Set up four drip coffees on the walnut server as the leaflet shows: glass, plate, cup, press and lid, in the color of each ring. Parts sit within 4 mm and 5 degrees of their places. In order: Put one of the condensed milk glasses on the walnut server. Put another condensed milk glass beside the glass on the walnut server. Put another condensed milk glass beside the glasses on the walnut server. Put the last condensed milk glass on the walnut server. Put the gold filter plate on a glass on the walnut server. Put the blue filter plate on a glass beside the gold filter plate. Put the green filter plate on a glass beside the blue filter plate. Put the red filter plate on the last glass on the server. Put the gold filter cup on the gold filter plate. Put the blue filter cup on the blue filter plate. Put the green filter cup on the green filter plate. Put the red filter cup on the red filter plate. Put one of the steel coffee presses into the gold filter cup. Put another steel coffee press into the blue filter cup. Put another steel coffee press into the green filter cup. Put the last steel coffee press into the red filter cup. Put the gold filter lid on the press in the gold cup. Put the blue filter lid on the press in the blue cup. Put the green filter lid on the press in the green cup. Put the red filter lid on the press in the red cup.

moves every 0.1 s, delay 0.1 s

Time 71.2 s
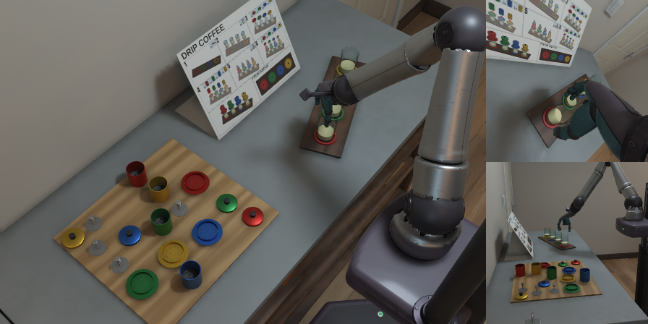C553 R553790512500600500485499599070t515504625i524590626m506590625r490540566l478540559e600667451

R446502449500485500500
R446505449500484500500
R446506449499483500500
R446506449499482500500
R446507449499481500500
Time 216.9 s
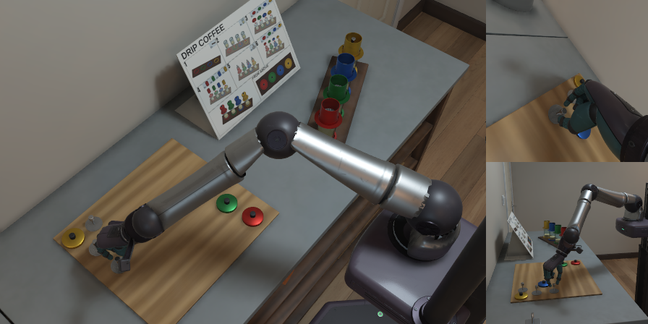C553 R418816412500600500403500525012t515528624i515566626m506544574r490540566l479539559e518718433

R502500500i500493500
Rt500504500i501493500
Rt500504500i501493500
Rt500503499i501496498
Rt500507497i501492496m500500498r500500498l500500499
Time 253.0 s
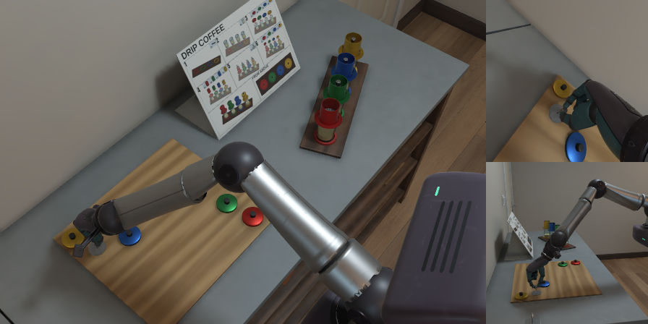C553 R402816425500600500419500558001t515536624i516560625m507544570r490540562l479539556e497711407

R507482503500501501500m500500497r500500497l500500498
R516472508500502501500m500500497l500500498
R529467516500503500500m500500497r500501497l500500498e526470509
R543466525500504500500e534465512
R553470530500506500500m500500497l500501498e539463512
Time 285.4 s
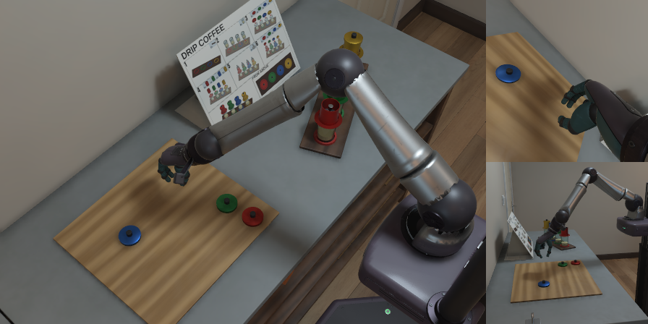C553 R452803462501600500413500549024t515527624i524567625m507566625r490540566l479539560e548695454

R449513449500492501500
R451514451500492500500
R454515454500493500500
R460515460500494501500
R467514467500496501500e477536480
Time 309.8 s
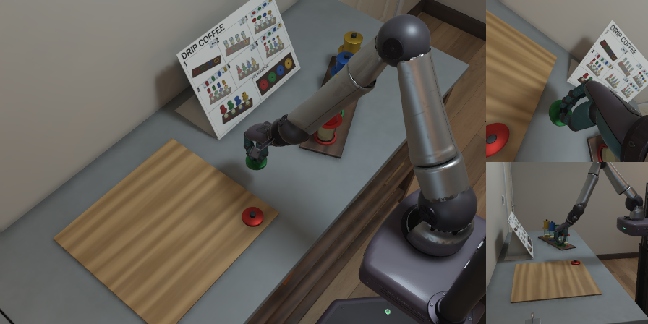C553 R512796485500600500439500579008t515534624i524556626m506558625r490543556l478541551e578669450

R551473551500523500500
R551473551500523500500
R552473551501524500500
R552474550500523500500
R552474550500523500500
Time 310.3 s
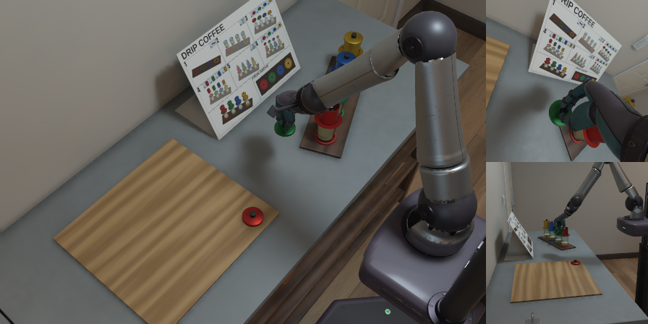C553 R532786506500600500468500595008t515534624i524556626m506558625r490543556l478541551e585664444

R551474550500522500500
R551474550500522500500t503509498m499496498e525499508
R552475550500521500500e525501510
R552477551500519500500e523504513
R551481550500517500500e520506515
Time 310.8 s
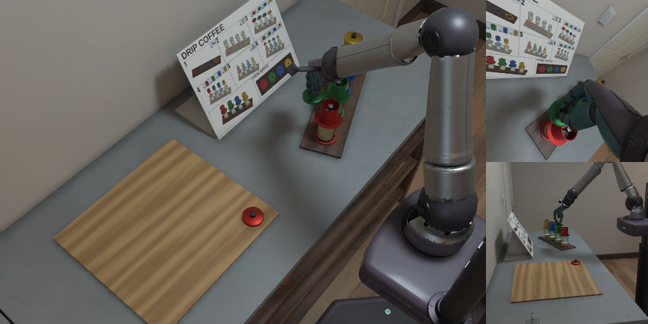C553 R552775527499600500498500600007t515534624i524556626m506557625r490543556l478541551e595663447

R547488546500514500500e517509517
R542497540500511499500e512511519
R531510529500508499500e505513519
R519520517e498513518
R509522508
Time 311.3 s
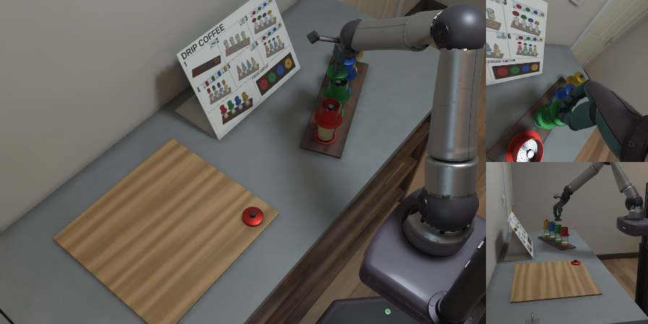C553 R569774544500600499515501599007t515534625i524556626m505557624r490543556l478541551e600668455

R503518502
R501510500
hold
R501501499
hold
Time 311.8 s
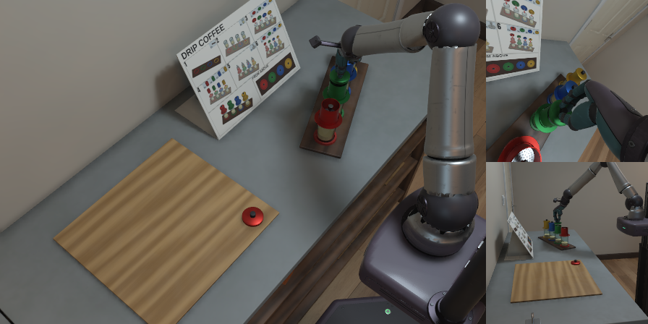C553 R570780545500600499516501599007t515534625i524556626m505557624r490543556l478541551e598670457

hold
Rt501509497m501498499
hold
R500499498
hold
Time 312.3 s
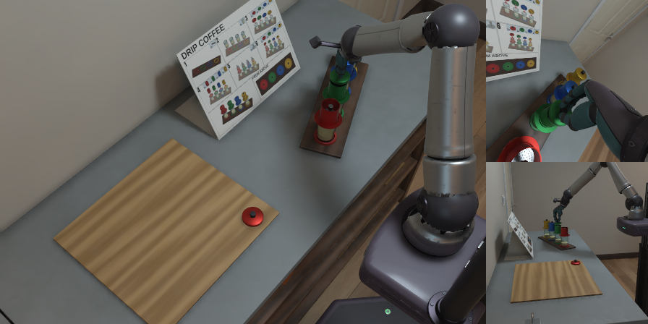C553 R570780545500600500516500599007t515534624i524556626m506557625r490543556l478541551e598670457

hold
R500499499
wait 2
R500500499
R500502499
R500503499
R500505498
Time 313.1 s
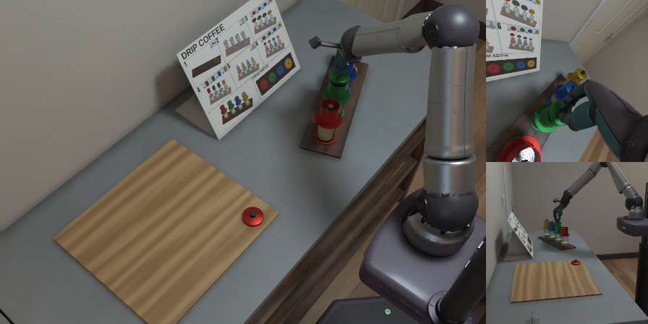C553 R570780545500600500516500599007t515534624i524556626m507557625r490543556l478541551e597670457

R501505498
R501506498
R501505499
R501506499
R501505499
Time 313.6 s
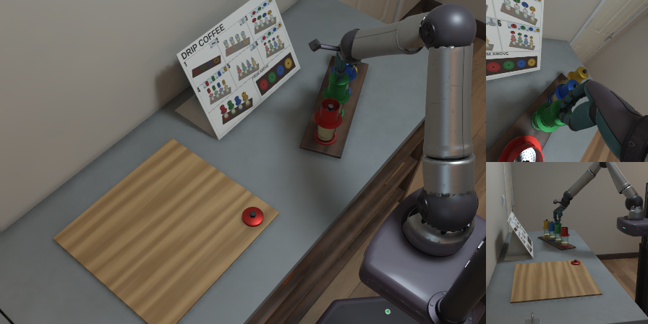C553 R570782545500600500516500599007t515534624i524556626m507557625r490543556l478541551e596671458

R501505499
R501504499
hold
hold
hold
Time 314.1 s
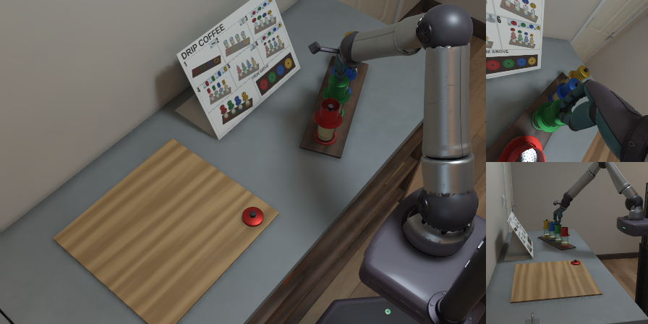C553 R570784545500600500516500599007t515534624i524556626m507557625r490543556l478541551e595671459

R500499499t501504499i499497499m500499499
Rt500501500i500499500m500499500
Rt500498500i500502500m500502500
Rt500496500i500504500m500504500
Rt500494500i501512500m500508500r500499502l500499501
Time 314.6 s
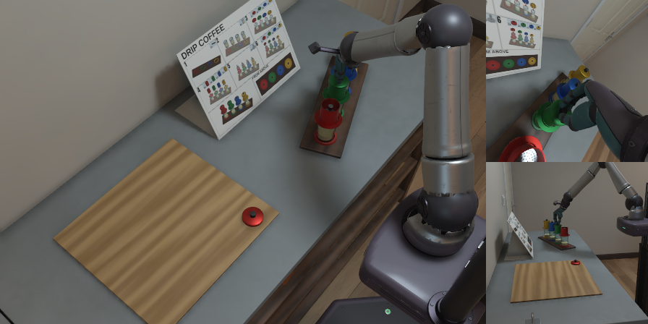C553 R570784545500600500516500599010t515533625i525557626m507558625r490543556l478541551e595671459

Ri499509499r500498504l500499504
Rt500499500i499505499m500503501r500499503l500499503
Ri499500500r500499507l501498503
R501496499t501500500i500501500m500501500r500499505l501499504
R501490499t500499500i500501500r500499505l501499504
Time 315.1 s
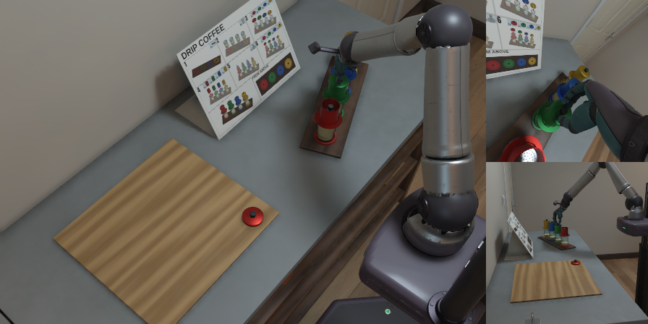C553 R570784545500600500516500599022t515528625i524566625m507565625r490541561l478540555e595671459

R500480498t500499500
R499470497l500500502
R494467490501499500500i500499500
R486472478501496500500
R476485463500493500500e499484475
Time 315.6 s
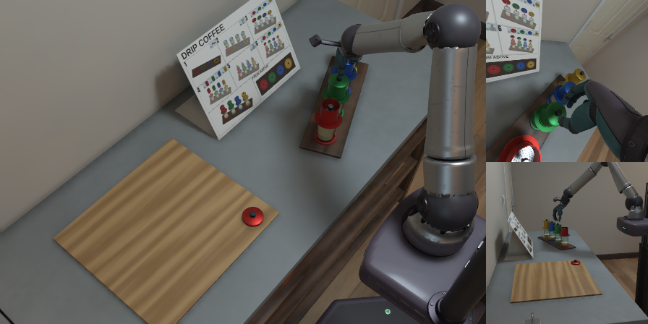C553 R569775543500600500515500599024t515528624i524567625m507566625r490540566l479539560e598667453

R468498451500490500500e493485476
R463510444500488500500e488488477
R461517441500486500500
R460522440499484500500
R461524440499483500500
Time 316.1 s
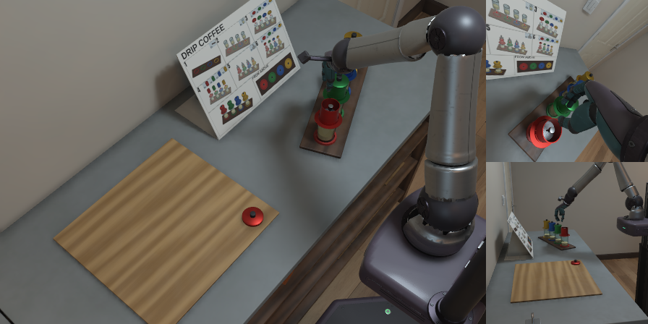C553 R556776524500600501500499600024t515528624i524566625m507566625r490540566l479539560e593662444

R462526441499482500500
R462527441500481501500e479500493
R461527441500480501500
R461527440499480501500
R461527441499480500500
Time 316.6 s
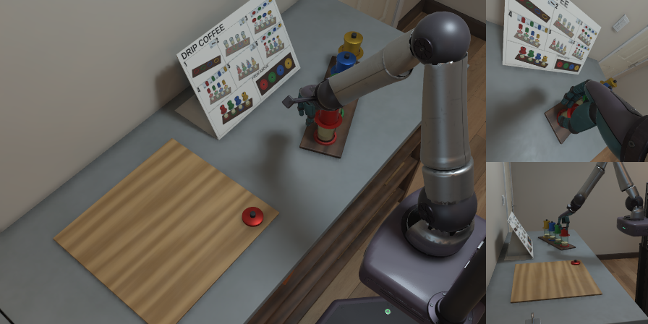C553 R540787500500600501475499597024t515528624i524566625m507566625r490540566l479539560e585662441

R461526441500481500500
R461526442500481500500
R461526441500482501500
R461526441500483501500
R461527441500484501500
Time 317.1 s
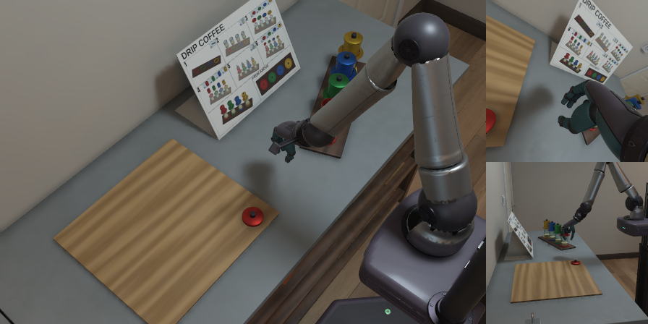C553 R524798476501600500450500587024t515528624i524566625m507566625r490540566l479539560e577668447

R463527444500485501500e463525511
R465527447500487500500
R470525453499490500500
R475523461500492500500
R483520472
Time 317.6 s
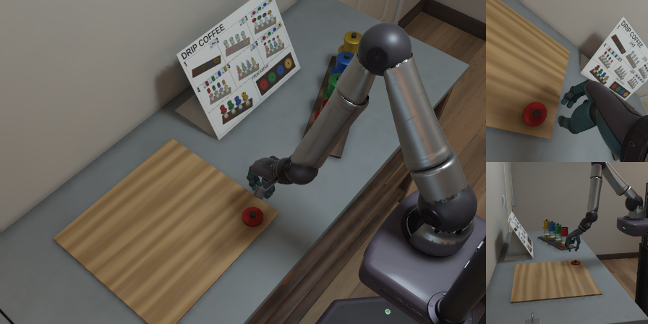C553 R509809455500600500435500576024t515528624i524566625m507566625r490540566l479539560e562678450

R489516482500497501500
R494511490
hold
hold
hold
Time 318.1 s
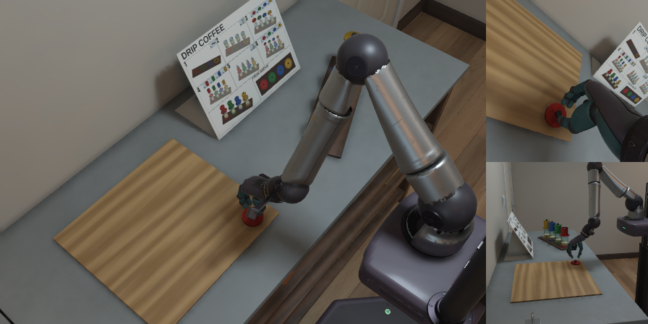C553 R505814449500600500432500574024t515528624i524566625m507566625r490540566l479539560e557683451

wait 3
R502499501
hold
R502499501
hold
hold
R502502500
R503506500
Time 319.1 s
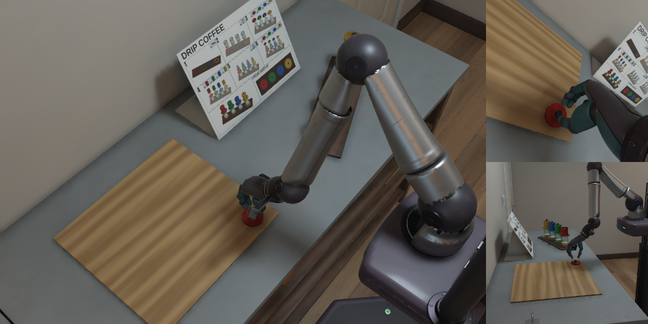C553 R505814449500600500432500574024t515528624i524566625m507566625r490540566l479539560e557683451

R503511500
R503514500
R502513500
R502510500
hold
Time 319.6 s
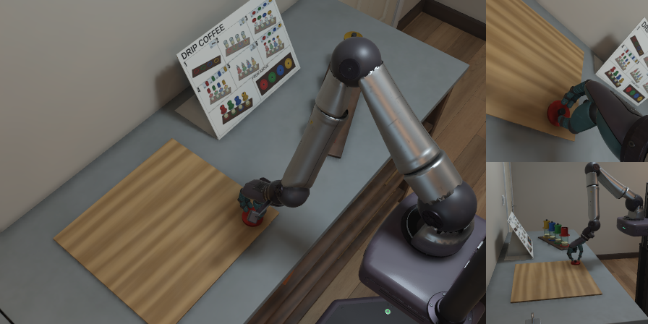C553 R506819449500600500432500574024t515528624i524566625m507566625r490540566l479539560e555687454

hold
hold
hold
R501500500t500505500i500495500m500496500
R501501500
Rt500505500i500495500m500496500
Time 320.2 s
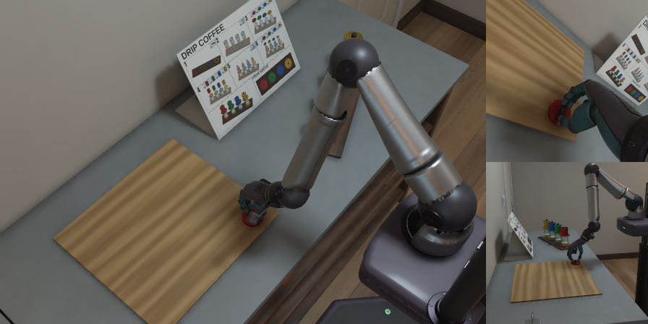C553 R506820449500600500432500574019t515530625i524564626m507564625r490540566l479539560e554688455

Rt500505500i500494500m500495500
Rt500505500i500495500
Rt500503500i500494500m500495500
Rt500500499i499500499m500495500
Ri499500499m500495500
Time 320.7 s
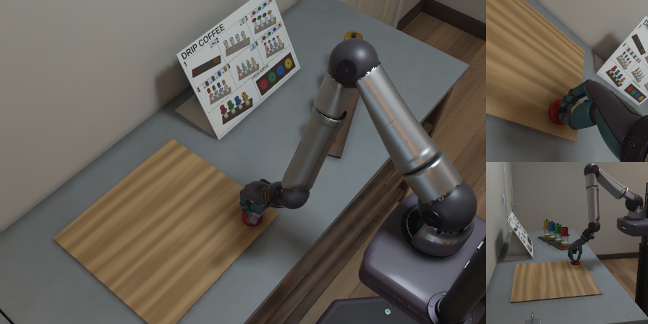C553 R506820449500600500432500574009t515533625i524558626m507557626r490540566l479539560e554688455

Rt501507498i499496499m500500499
Rt501513497i499493499m499499499r500500497l500500498
Rm499499498l501500497
Ri499493498r500500497
R501497500m500497498r500500497l501501497
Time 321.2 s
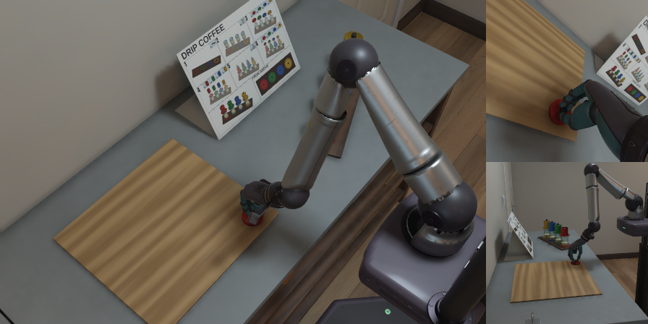C553 R506820449500600500432500574007t514535624i524558626m506557625r490540563l479539557e554688455

R501492500i498492497r500500497
R504483503r500500497l500500498
R509472510500502500500m500497499r500500497l500500498
R518463521500504500500t503510497l500500498
R527459531500507500500r500501498l500501498
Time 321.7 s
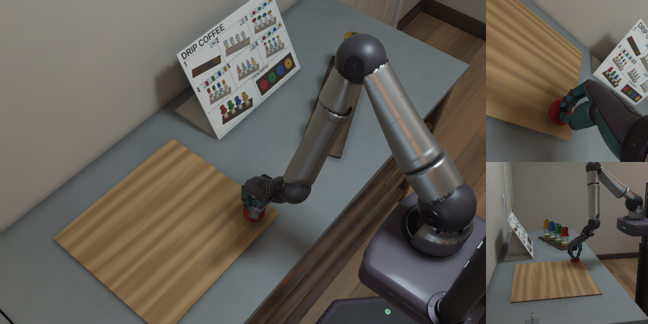C553 R508813452500600500433500575007t514535624i524558626m506557625r490540559l479540554e560681452

R534459541500510500500r500501498l500501498e544459481
R538461546500513500500
R540464549500516500500
R542466550500517500500i498492497m500498499r499501499l500501499
R543468552500519500500
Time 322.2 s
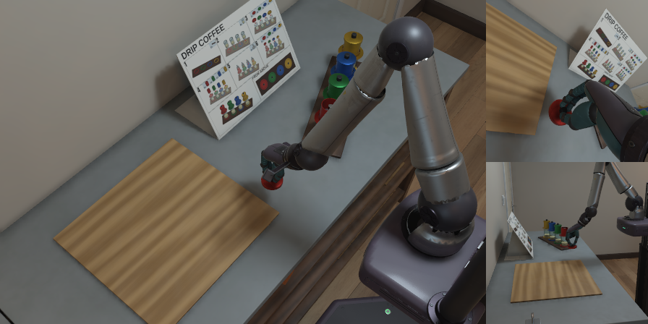C553 R522798470500600500448500585007t514535624i524558626m506557625r490541557l478541552e577667445

R543470552500520500500
R543470552500521500500i498491497r500502499
R543470552500521500500
R543470553500520500500
R543471552500520500500t503511497
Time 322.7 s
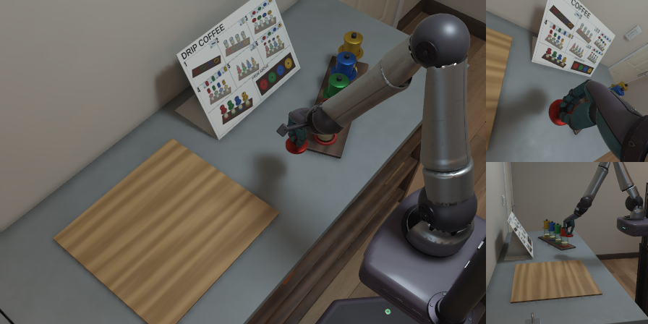C553 R537787489500600500471500596007t514535624i524558626m506557625r490543556l478542551e586661438

R543472553500519500500i498490497
R544473553500518500500m500497499
R542476551500516500500i498490496
R540481547500514500500
R534491539500511500500t504512496i498490496
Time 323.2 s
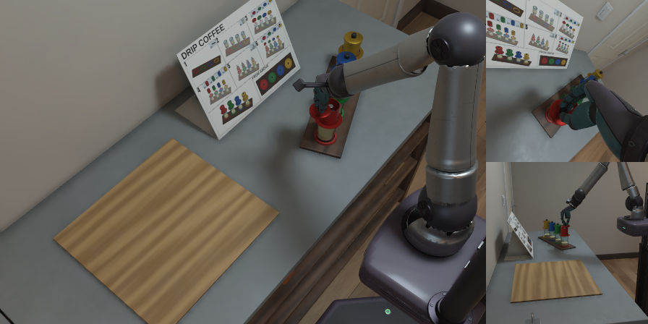C553 R554777510500600500496500600007t514535625i524557626m506557625r490543556l478542551e593658436

R526502530500507500500
R517510519501504500500t504513496
R509513510
R504510504
R502506500
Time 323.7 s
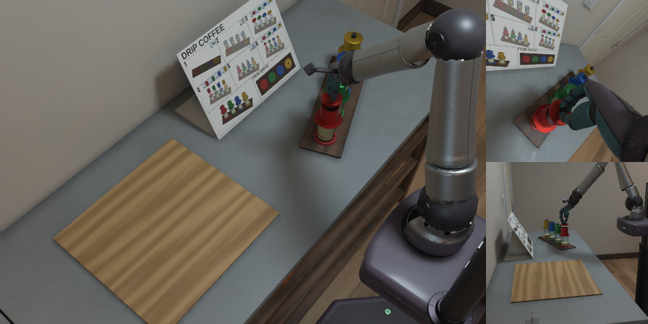C553 R562779521500600500505500600007t515535624i524557626m506557625r490543556l478542551e593661442

hold
hold
R500500499
hold
hold
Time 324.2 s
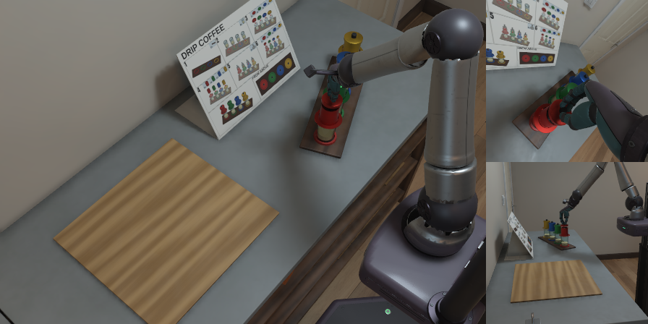C553 R562780521500600500505500600007t515535624i524557626m506557625r490543556l478542551e592661442

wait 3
R501499499
hold
hold
R501500498
R500501498
R499503497
R499505497
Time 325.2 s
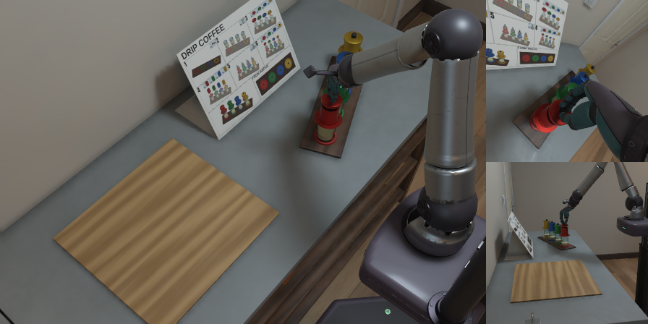C553 R562780520500600500505500600007t515535624i524557626m506557625r490543556l478542551e592661442

R500506498
R501506498e500502505
R501506499
R501506499
R501506499
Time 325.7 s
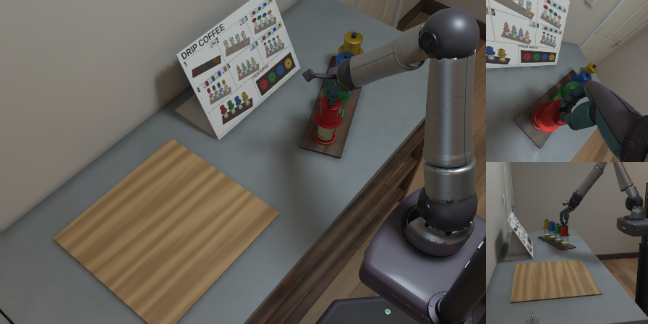C553 R562782520500600500505500600007t515535624i524557626m506557625r490543556l478542551e591662443

R501505499
R501504500t504512497m500498500
R501502500
hold
hold
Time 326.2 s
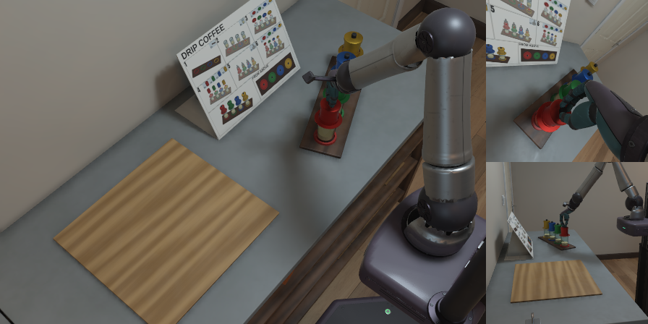C553 R562784520500600500505500600007t515535625i524557626m506557625r490543556l478542551e590663445

R501499499t503509497i498492497m500499499
Rt501503499i499497499m500499500
Rt500499500i500501500m500501500
Rt500497500i500503500m500503500
Rt500495500i500505500m500506500
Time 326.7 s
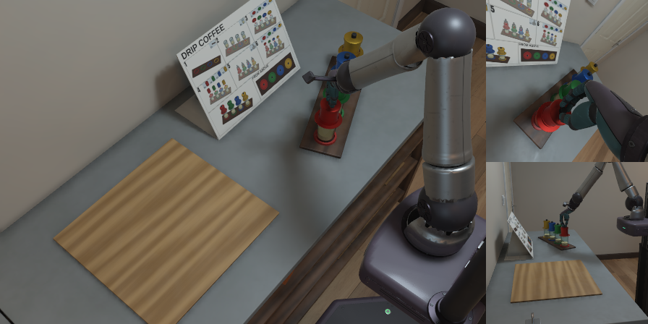C553 R562784520500600500505500600010t515533625i524559626m506558625r490543556l478542551e590663445

Rt500493499i500508499m500509500r500498504l500498504
Rt500496499i500505499m500506500l500499503
Rt500499500m500502500r500498507l501498506
R501496499t500491500i499509500m500509500r500500504
R501491499t500480500i499521500m500521500r500500502l500500503
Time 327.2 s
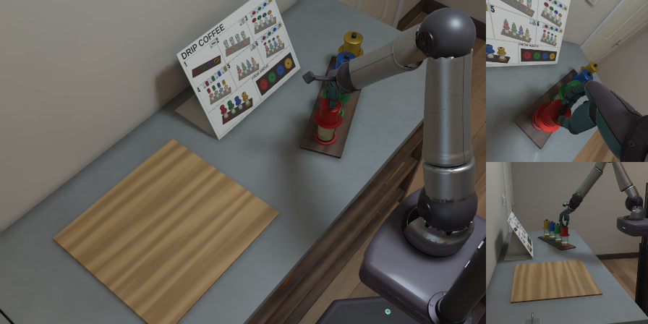C553 R562784520500600500505500600026t515526624i524567625m506567625r490541562l479539557e591663445

R501481499t500476500i500523500m500524500r500500502l500500502
R502469498i500516500r500500502
R505457492
R510448483r500500502l501500501
R515445474
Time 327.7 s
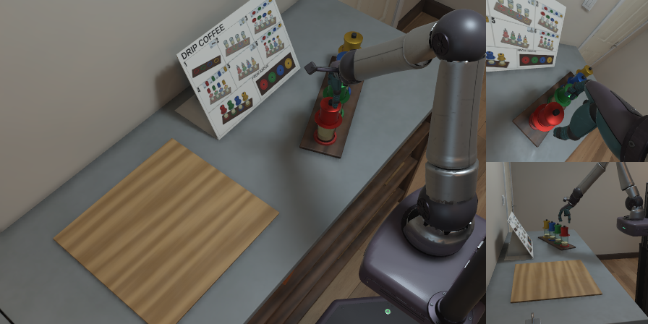C553 R563771518500600501505499600073t514503624i524590625m506591625r490541565l479539559e597658436

R518449468r500499501
R518456468
R516465472
R513474478
R509482485
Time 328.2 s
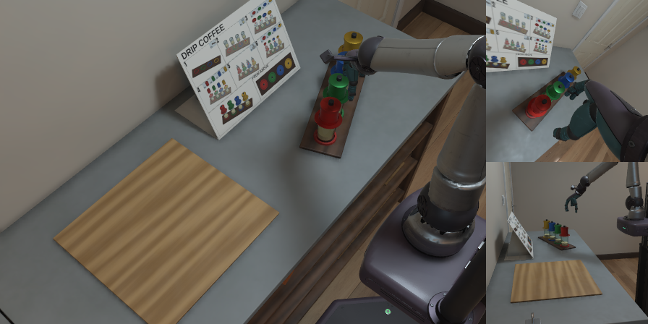C553 R570754507500600501505499600073t514502624i524590625m506591625r490540566l479539559e604652414

R506489490
R504494495
hold
hold
hold
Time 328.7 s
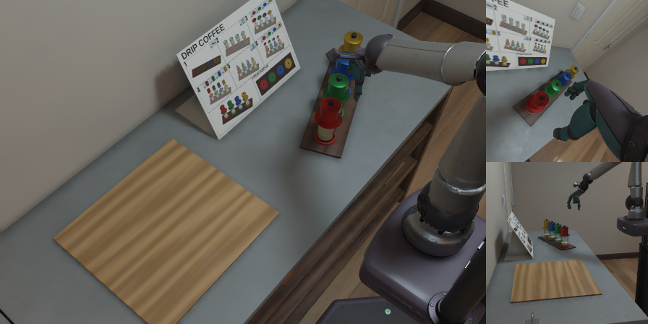C553 R571751504500600500505500600073t514502624i524590625m506591625r490540566l479539559e604652409

hold
hold
hold
hold
hold
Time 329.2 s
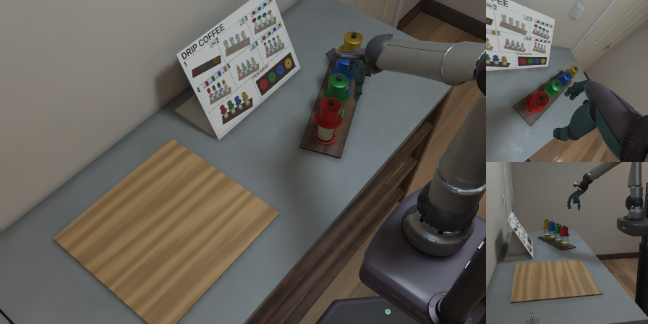C553 R571751504500600500505500600073t514502624i524590625m506591625r490540566l479539559e604652409

hold
hold
hold
hold
hold
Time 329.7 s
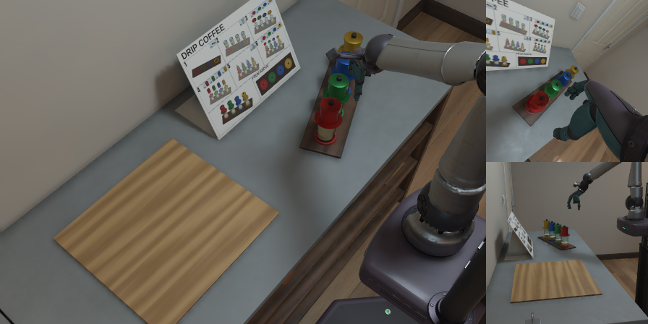C553 R571751504500600500505500600073t514502624i524590625m506591625r490540566l479539559e604652409

done
